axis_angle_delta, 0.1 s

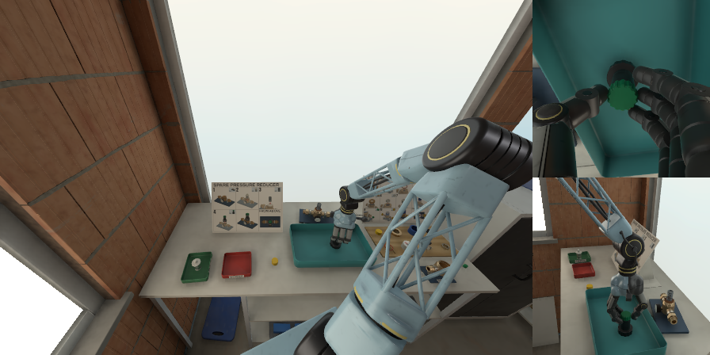R 468 -411 88, 1 -2 -100, -81 58 -2, 37, tips 0 -29 176, 30 23 177, 0 31 179, -30 22 178. Camera 23 171 858, 78 -30 -55, -36 -93 0

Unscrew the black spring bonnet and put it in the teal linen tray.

position: 0.0 0.1 -0.2; rotation: 0.80 0.39 0.46 0.1; gripper: 3.9; thumb: 0.0 -0.2 0.0; index: 0.0 0.2 0.0; middle: 0.0 0.1 0.0; ring: 0.0 0.2 0.0
